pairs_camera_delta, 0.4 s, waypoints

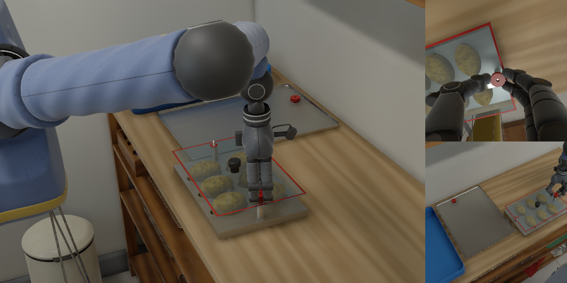R 109 112 1620, 7 88 47, -2 47 -88, 21, tips 0 -22 176, 15 21 177, -15 23 178. Base. Camera 958, -6 -88 -47

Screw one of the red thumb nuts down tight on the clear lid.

position x=+4 y=+2 z=+0 rotation rx=+3.2 ry=+38.8 rz=+20.8 grip=-15 thumb thumb_x=+0 thumb_y=+17 thumb_z=-6 index index_x=+0 index_y=-12 index_z=-4 middle middle_x=+0 middle_y=-16 middle_z=-5 | base forward=+0 left=+0 turn_left=+0.0
